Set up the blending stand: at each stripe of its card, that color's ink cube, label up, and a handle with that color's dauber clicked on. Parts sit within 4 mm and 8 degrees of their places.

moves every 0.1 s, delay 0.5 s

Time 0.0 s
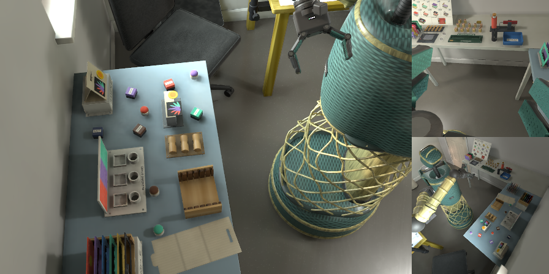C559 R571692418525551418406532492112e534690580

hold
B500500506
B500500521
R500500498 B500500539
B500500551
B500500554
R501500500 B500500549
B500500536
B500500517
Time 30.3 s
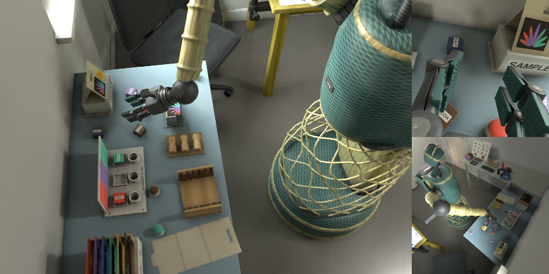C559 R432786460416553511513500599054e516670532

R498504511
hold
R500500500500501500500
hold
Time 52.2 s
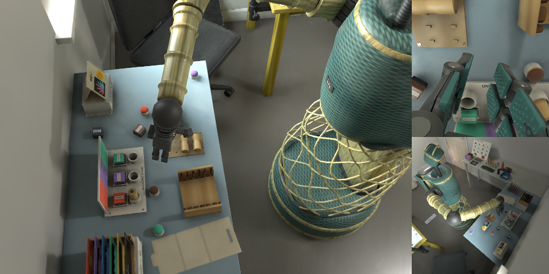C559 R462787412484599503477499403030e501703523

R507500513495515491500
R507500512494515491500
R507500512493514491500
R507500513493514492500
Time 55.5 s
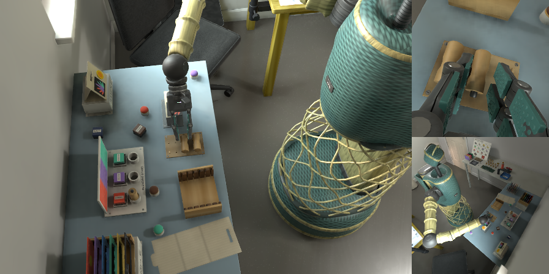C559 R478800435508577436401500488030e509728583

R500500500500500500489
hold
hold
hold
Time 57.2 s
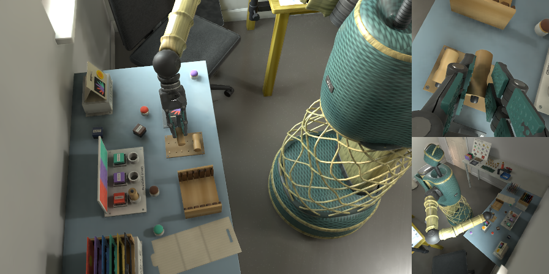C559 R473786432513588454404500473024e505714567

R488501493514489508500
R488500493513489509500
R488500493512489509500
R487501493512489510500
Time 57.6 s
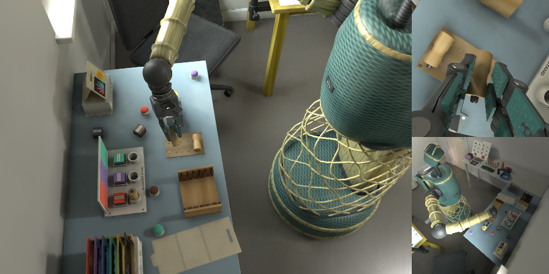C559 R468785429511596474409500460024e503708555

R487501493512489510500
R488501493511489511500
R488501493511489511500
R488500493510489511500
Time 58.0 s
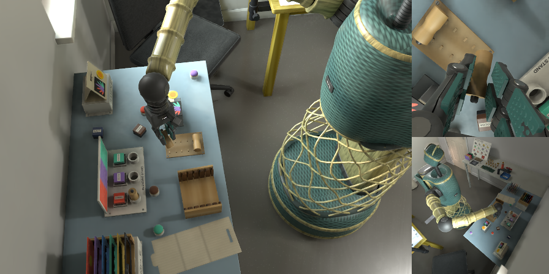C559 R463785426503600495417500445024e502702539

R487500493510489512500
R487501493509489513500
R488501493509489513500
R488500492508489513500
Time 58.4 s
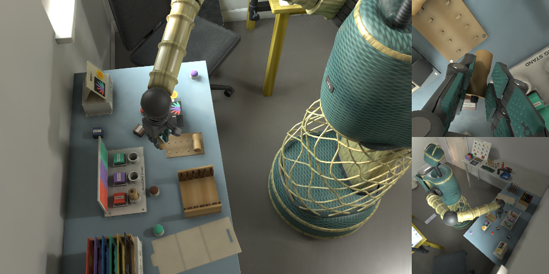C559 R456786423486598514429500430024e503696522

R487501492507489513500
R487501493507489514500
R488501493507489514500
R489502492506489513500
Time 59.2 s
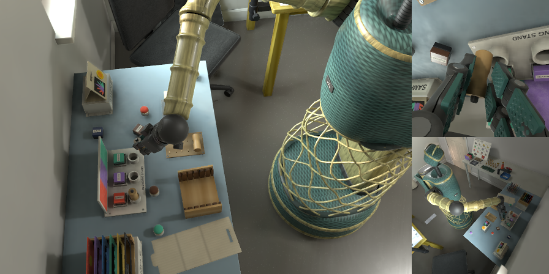C559 R445786417444579527456500410024e508688504

R499501499
hold
hold
hold
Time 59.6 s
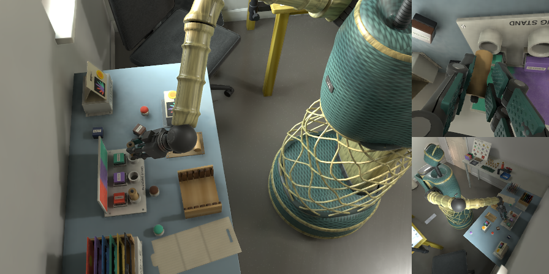C559 R440787414429566524468500405024e509687499

R500504500
R500508501499500501500
R500510500
R501510500
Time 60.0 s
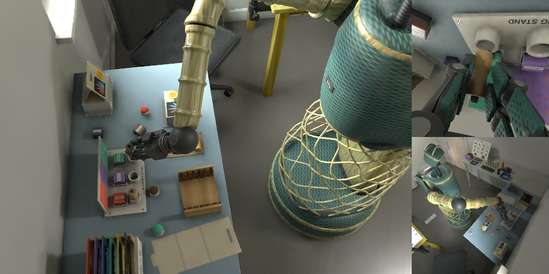C559 R440787414427565523470500405024e509687499

R501510500
R500511500
R500510500
R500508500
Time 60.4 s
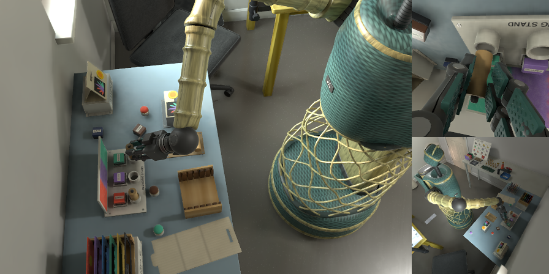C559 R440789414427564523470499405024e509688499

hold
R501501500
hold
R500500500
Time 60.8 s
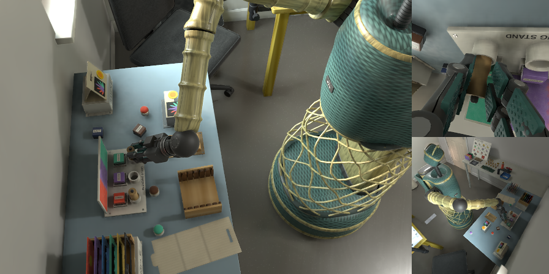C559 R440794414427564522470499405024e508690498

R500500500500500500511
hold
hold
hold
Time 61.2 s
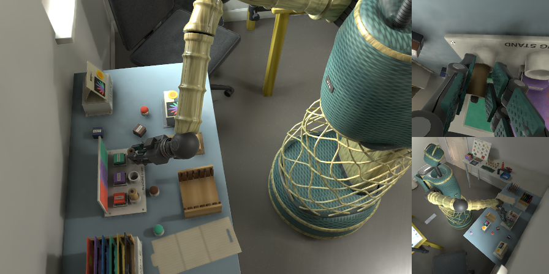C559 R440796414427564522470499405024e508692497

R501499499
R504495499
R508489498500501499500e501495503
R516481498499502497500
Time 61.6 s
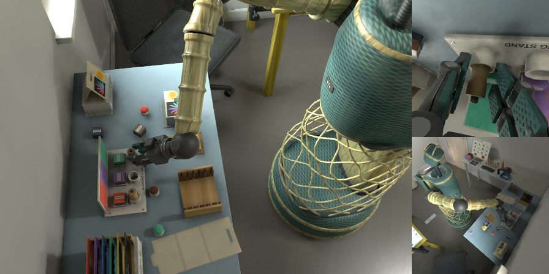C559 R440796414427564522470499405035e508692497

R523478499498504495506
R523482503497507491500
R519490507496509487500
R515496510495510486500
R514500511494511486500
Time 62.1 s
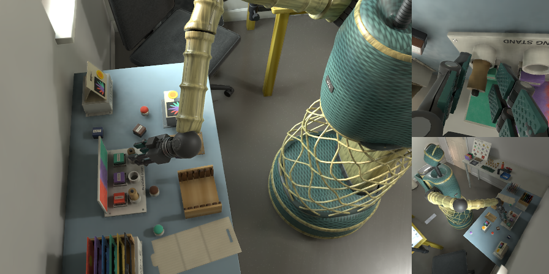C559 R442793413428565523469499405035e508690498

R513500511493511486500
R512500511492510486500
R512501511492510487500
R513501511492511487500
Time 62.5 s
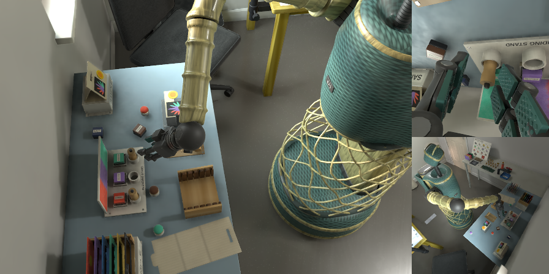C559 R452786416443578526457499410041e508686505

R513500510491511488500
R513501511491510488500
R513501511490510488500
R512501510490510489500
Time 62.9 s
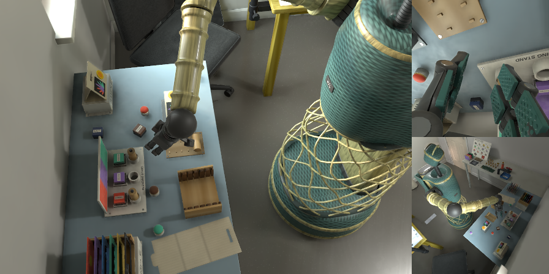C559 R458787421464590524443499418041e506690515

R512500510489510489500
R513501510489510489500
R512501511489510490500
R512500510488511491500
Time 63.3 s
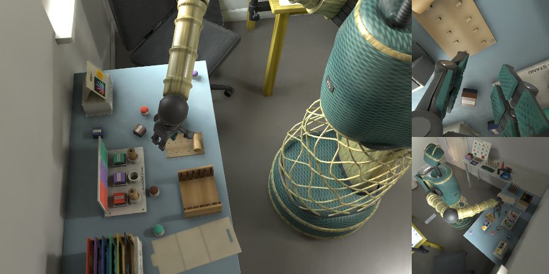C559 R463787425481597516432499427041e504693524

R513500509487511491500
R513501510487510491500
R512500510487510492500
R512501509487510493500
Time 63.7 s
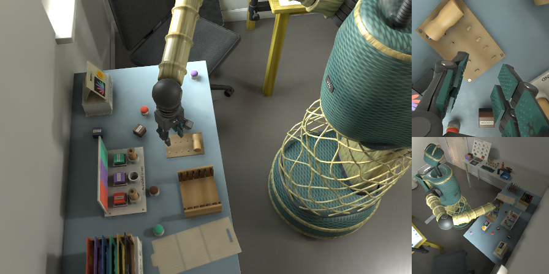C559 R470787429500600499420499440041e503700542

R512501509487510493500
R512500509486510493500
R512501509486510494500
R512501509486510495500
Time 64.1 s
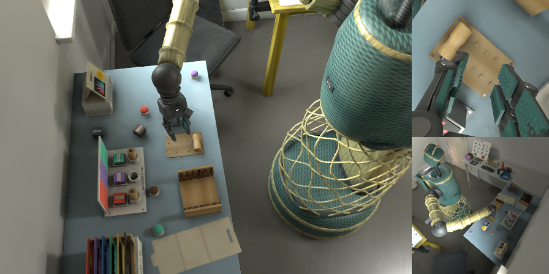C559 R475787434510597478411499454041e504706558

R512502508485510495500
R512503508485510496500
R511503508486509497500
R510503506488508497500
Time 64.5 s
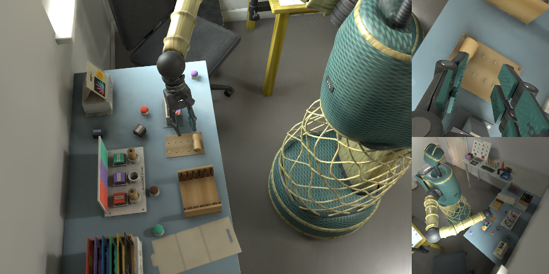C559 R481788437514589457405499468041e508714575

R507504502492505498500
R505505500495503499500
hold
R501501500499500500500
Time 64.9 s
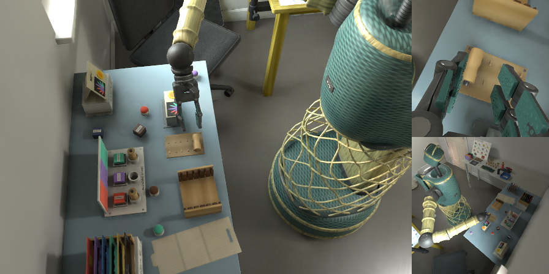C559 R486789441510577437402499483041e514723590

hold
hold
R501503497
R501508495
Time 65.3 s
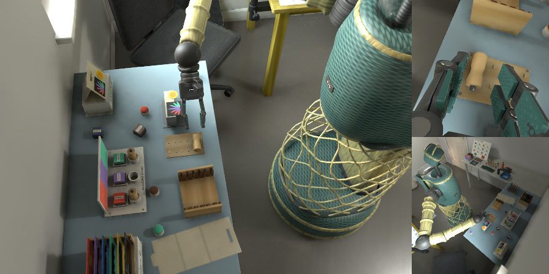C559 R488791442508571430401500489041e516726595

R501514491
R501518489
R501517490
R501513492
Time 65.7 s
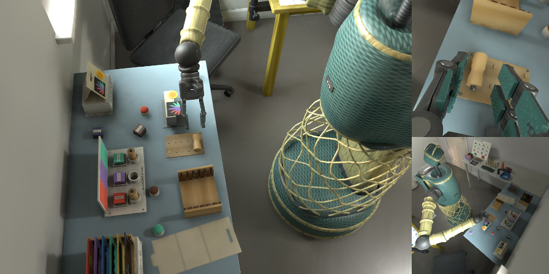C559 R488791442508571430401500488041e516727595

R501509495500501500500
R501507496
hold
R500501499
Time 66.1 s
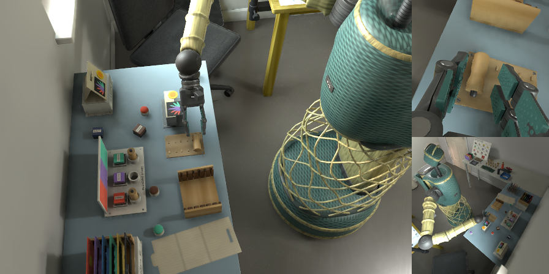C559 R488797438508571430401500488041e514729592

hold
R500500500500500500478
hold
hold
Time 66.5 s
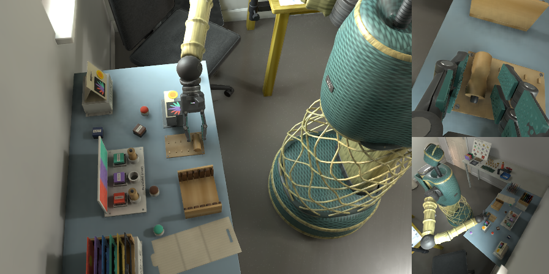C559 R489801436508571430401500489041e512730589

hold
hold
R500500499500500500493
R500496500
R500491500500500500504
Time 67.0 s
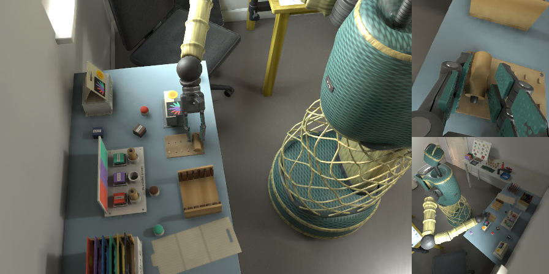C559 R489801436508571430401500489025e512730589

R499480499501499500500
R497469496504497500500
R493466492508495501500
R490473488512492502500
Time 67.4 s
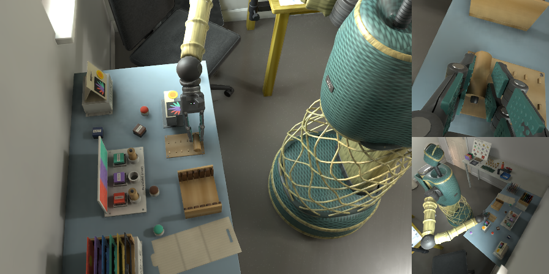C559 R489801436508571430401500489024e512730589

R487483486514491503500
R485491486515490504500
R485496486515490505500
R485499485515490505500
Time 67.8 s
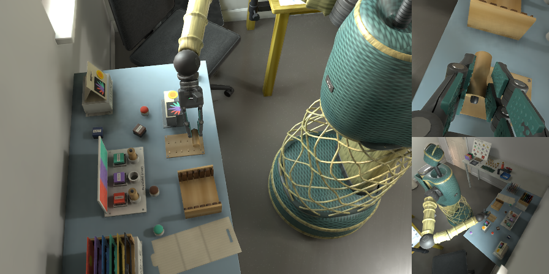C559 R487789434510575434401500485024e511723585

R485500485515490506500
R485501486514491507500
R485500487514491507500
R486500486514490507500
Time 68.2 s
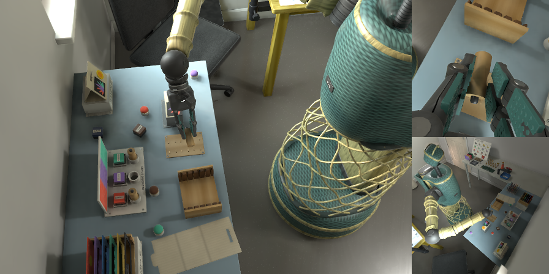C559 R480784428515588454405500470024e505714568

R485501485514490508500
R485501486513491509500
R485500486512491509500
R485501486512490510500
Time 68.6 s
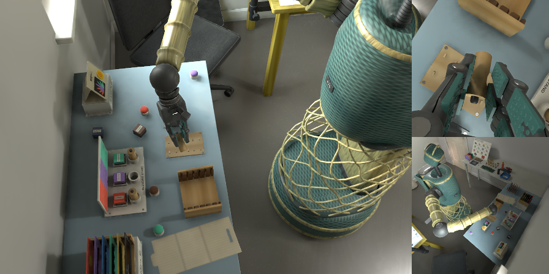C559 R474784423512596473409500458024e502708554

R484501486512490510500
R485501486512490510500
R485501486512490511500
R484501486511490512500
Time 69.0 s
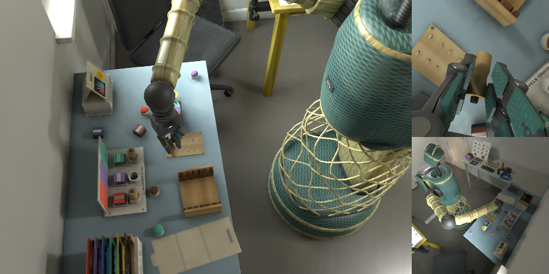C559 R467784416503600497417500444024e501700530

R484501486510490512500
R485501486510490512500
R485501486510490512500
R484502485509490513500
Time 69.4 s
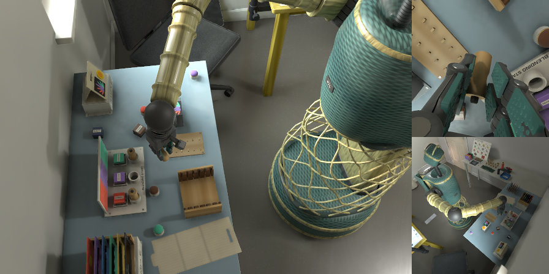C559 R460785410487598515427501432024e503696512

R484502485508490514500
R484502486508490514500
R485502487507490513500
R486503487506491512500
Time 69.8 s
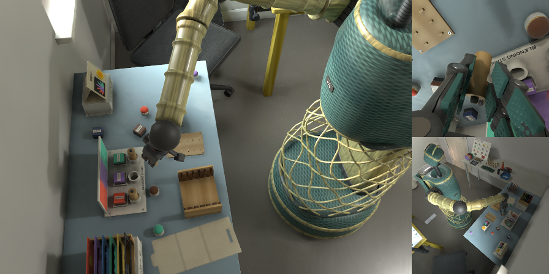C559 R454785405470592525436500423024e506694501

R489504490505493510500
R493505493503495507500
R496504496501497504500
R499502499
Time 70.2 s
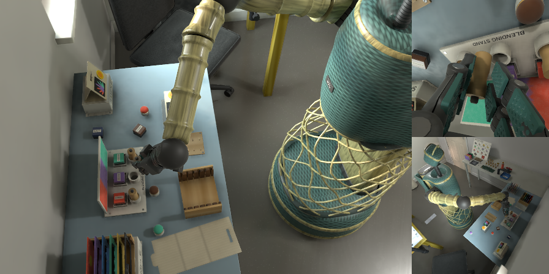C559 R445785398447579531450500414024e511693485

hold
hold
R500504500
R500509500
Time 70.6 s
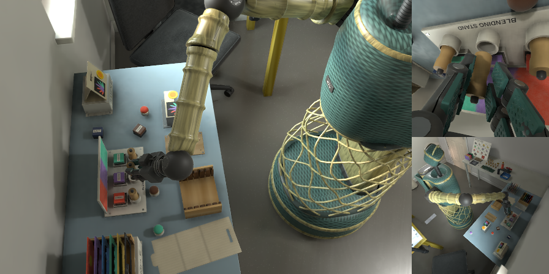C559 R442786395437571531456500410024e513693480

R500511500
R499510500499499500500
R500509501
R500510501
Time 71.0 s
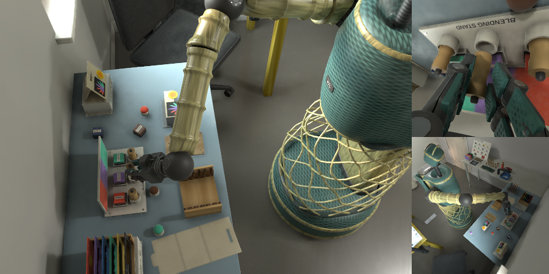C559 R442787395436571530457499410024e513693480

R500510500
R500509500
R501505500
hold
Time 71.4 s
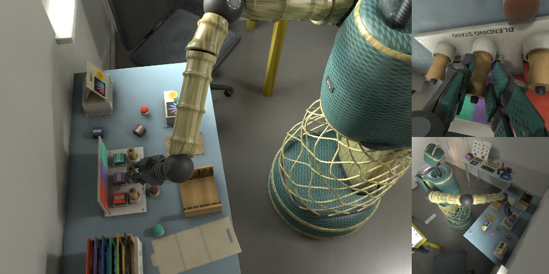C559 R442792395436571529457499410024e512696479

R500500500
hold
hold
hold
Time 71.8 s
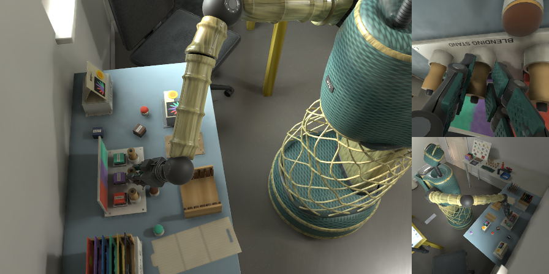C559 R441796395436571529457499410024e511698479

R500500500500501499511
hold
R500500500500500500500
hold
R502497499
R506492498
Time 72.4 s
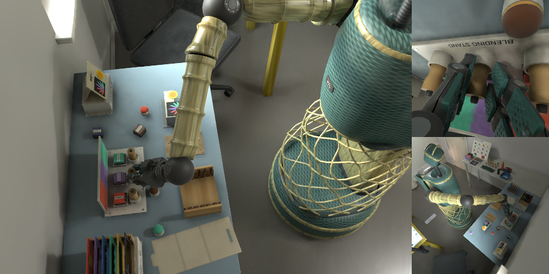C559 R442796395436571530457499410025e511698479

R512485494500501499500
R518477490498503496500
R519476487496506492516
R515482489495509489500
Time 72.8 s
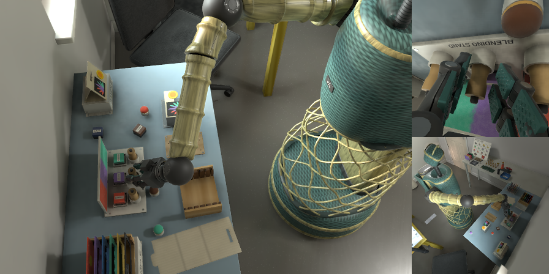C559 R442795395436571530457499410035e511698479

R511490490493511488500
R509494490492511488500
R507496491492511488500
R506498492491511488500
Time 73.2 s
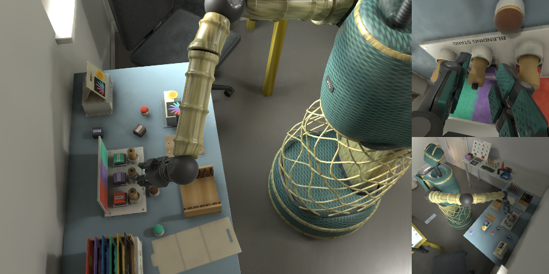C559 R448788392440574530454499411035e513694478

R505498492490511488500
R505499492490511489500
R505500492490511489500
R504500492489511490500
